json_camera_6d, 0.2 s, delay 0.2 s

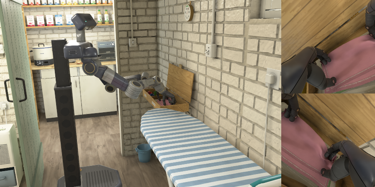R 213 93 2036, 3 96 28, 96 -11 27, 33, tips 15 23 125, 24 71 126, 6 71 125, -10 40 66, -22 39 60. L 187 43 2200, 19 95 25, -96 23 -13, 46, tips 15 -16 124, 23 -77 126, 6 -77 125, -10 -40 66, -21 -39 60. Base. Camera 651, -3 -96 -26
{"right": {"position": [0.213, 0.093, 2.036], "rotation": [-0.288, -0.260, 0.922, 0.957, -0.109, 0.269], "gripper": 0.033, "thumb": [0.015, 0.023, 0.125], "index": [0.024, 0.071, 0.126], "middle": [0.006, 0.071, 0.125], "ring": [-0.010, 0.040, 0.066], "little": [-0.022, 0.039, 0.060]}, "left": {"position": [0.187, 0.043, 2.200], "rotation": [0.183, 0.220, -0.958, -0.964, 0.230, -0.131], "gripper": 0.046, "thumb": [0.015, -0.016, 0.124], "index": [0.023, -0.077, 0.126], "middle": [0.006, -0.077, 0.125], "ring": [-0.010, -0.040, 0.066], "little": [-0.021, -0.039, 0.060]}, "base": [0.000, 0.000, 0.000]}

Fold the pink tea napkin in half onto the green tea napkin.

{"right": {"position": [0.208, 0.096, 2.037], "rotation": [-0.228, -0.263, 0.937, 0.973, -0.087, 0.212], "gripper": 0.054, "thumb": [0.015, 0.012, 0.124], "index": [0.025, 0.080, 0.125], "middle": [0.007, 0.081, 0.125], "ring": [-0.010, 0.040, 0.067], "little": [-0.021, 0.039, 0.060]}, "left": {"position": [0.188, 0.043, 2.201], "rotation": [0.183, 0.220, -0.958, -0.964, 0.230, -0.131], "gripper": 0.046, "thumb": [0.015, -0.016, 0.124], "index": [0.023, -0.077, 0.126], "middle": [0.006, -0.077, 0.125], "ring": [-0.010, -0.040, 0.066], "little": [-0.021, -0.039, 0.060]}, "base": [0.000, 0.000, 0.000]}
